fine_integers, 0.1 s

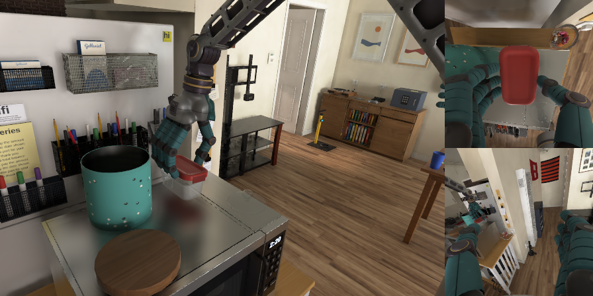R 608 -94 660, 38 92 -7, 90 -38 -20, 202, tips 0 -119 232, 37 116 235, 0 116 235, -37 116 235. L 357 853 422, -4 14 -99, 72 -68 -12, 91, tips 0 61 232, 37 -58 235, 0 -58 235, -37 -58 235. Camera -453 718 825, 92 2 -39, 5 -100 7
60825,-9439,65968,-16060,-8634,-13084,20170,0,-11902,23208,3685,11634,23473,0,11634,23473,-3685,11634,23473,35715,85307,42151,-27590,-11825,-269,9110,0,6106,23158,3685,-5839,23467,0,-5834,23457,-3685,-5830,23451

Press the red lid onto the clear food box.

60752,-9521,66001,-16046,-8637,-13100,20170,0,-11900,23209,3685,11633,23473,0,11633,23473,-3685,11633,23473,35793,85181,41659,-27159,-11611,45,7661,0,3008,22555,3685,-4087,23237,0,-4082,23236,-3685,-4079,23237
